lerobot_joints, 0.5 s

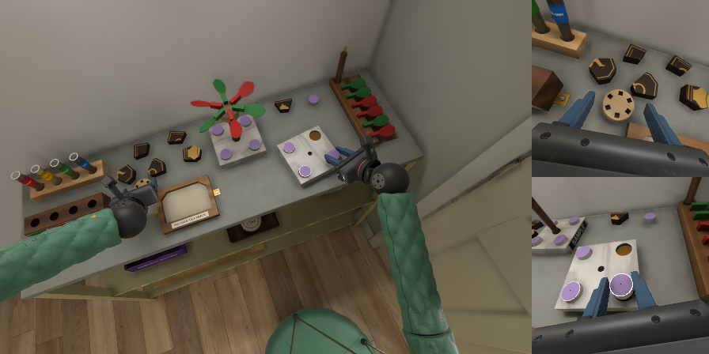R joints -5 -6 -9 108 22 -54 146, 696 -12 921, 68 48 -56, 58 -82 0, 35. L joints 37 78 -83 112 -3 -50 -73, 614 576 916, 68 28 -68, 38 -93 0, 79. Torso joints 944. Base. Camera 280 160 1696, 41 4 -91, -2 -100 -5
{"right_j1.pos": -4.9, "right_j2.pos": -5.6, "right_j3.pos": -9.4, "right_j4.pos": 108.0, "right_j5.pos": 22.2, "right_j6.pos": -54.4, "right_j7.pos": 146.1, "right_grip.pos": 32, "left_j1.pos": 36.6, "left_j2.pos": 77.6, "left_j3.pos": -83.2, "left_j4.pos": 111.7, "left_j5.pos": -3.3, "left_j6.pos": -50.3, "left_j7.pos": -73.3, "left_grip.pos": 71, "t1.pos": 943.6, "forward.pos": 0.0, "left.pos": 0.0, "turn_left.pos": 0.0}

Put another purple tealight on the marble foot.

{"right_j1.pos": -5.0, "right_j2.pos": -5.5, "right_j3.pos": -9.3, "right_j4.pos": 106.3, "right_j5.pos": 22.9, "right_j6.pos": -52.8, "right_j7.pos": 145.1, "right_grip.pos": 31, "left_j1.pos": 36.6, "left_j2.pos": 77.6, "left_j3.pos": -83.2, "left_j4.pos": 111.7, "left_j5.pos": -3.2, "left_j6.pos": -50.3, "left_j7.pos": -73.3, "left_grip.pos": 71, "t1.pos": 943.6, "forward.pos": 0.0, "left.pos": 0.0, "turn_left.pos": 0.0}
